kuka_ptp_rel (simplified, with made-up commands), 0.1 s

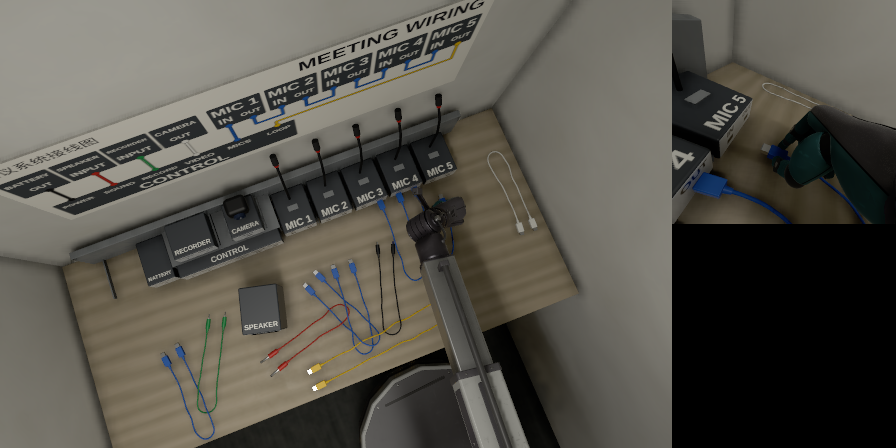R joints 12 74 238 -43 -64 110, 777 -266 37, 28 -7 -96, -17 -98 2, 0, tips 16 37 121, 17 63 122, 7 32 72, -8 28 68, -17 30 61. Torso joints 699. Base. Camera 626 146 1404, 17 -7 -98, -42 -91 0

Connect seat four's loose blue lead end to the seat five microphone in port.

PTP_REL {A1 -0.04, A2 0.03, A3 4.8, A4 0.01, A5 -0.05, A6 0.01}
